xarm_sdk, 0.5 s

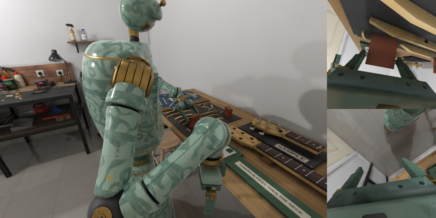R 242 -361 86, -1 1 -100, 18 98 1, 110. L 348 131 64, 40 -71 -57, 87 49 0, 87. Base. Camera 101 -662 511, 7 90 -42, 99 -10 -4
right.set_servo_cartesian([241.6, -360.9, 85.7, 179.7, -0.4, 169.8])
right.set_gripper_position(850)
left.set_servo_cartesian([347.6, 131.4, 64.3, -179.8, 55.0, 119.6])
left.set_gripper_position(673)
base.move(0.0, 0.0, 0.0)

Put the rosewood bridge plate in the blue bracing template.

right.set_servo_cartesian([241.6, -361.0, 85.6, 179.7, -0.4, 169.8])
left.set_servo_cartesian([339.3, 166.5, 92.4, -179.8, 52.2, 119.0])
base.move(-0.1, 0.1, 0.0)
